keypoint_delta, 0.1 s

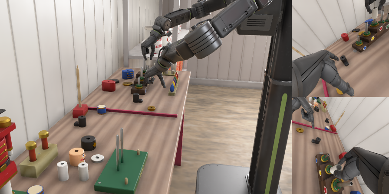R 17 334 1528, 2 100 0, -87 2 -49, 8, tips 13 24 105, 13 53 105, 5 37 56, -8 35 50, -18 34 45. L 43 403 1272, 11 96 25, 93 -2 -36, 61, tips 13 10 103, 12 -89 104, 5 -36 62, -8 -34 56, -18 -33 50. Base. Camera 507, 0 34 94, 100 -1 0

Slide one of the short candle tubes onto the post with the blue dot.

R464499449493500496507499504t500506498i501495499m500500500r500500500l500499501 L500501500505499498496499501t500500500i500500500m500500500r500500500l500499499 B500500500
